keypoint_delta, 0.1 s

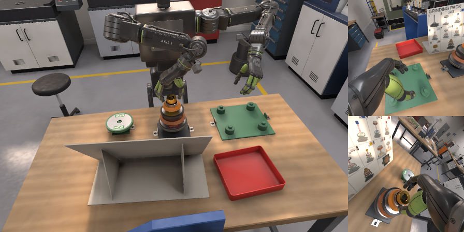R -35 527 719, 0 100 1, -100 0 -10, 51, tips 15 13 124, 24 79 125, 6 80 125, -10 40 66, -21 39 59. L 269 563 832, -46 88 -10, -21 -1 98, 62, tips 15 -8 125, 24 -85 125, 6 -85 125, -10 -40 66, -21 -39 60. Base. Camera 723, -3 66 75, 100 4 0

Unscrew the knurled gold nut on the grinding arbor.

R499501500505500485496500516t500500500i500500500r500500500l501500499 L500500500t500501500i500501500m500500500r500500501l500500500 B500500500
